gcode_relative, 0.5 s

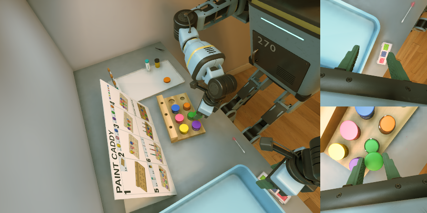R 465 13 67, 18 -23 -96, -78 -62 0, 38. L 457 339 169, 2 -14 -99, -98 -20 1, 60. Base. Camera 748 329 683, -20 -56 -80, -90 43 -8

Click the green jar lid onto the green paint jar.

T1 G91 G1 X16.8 Y-21.0 Z-3.8 A0.4 B0.0 C0.0 S28.3
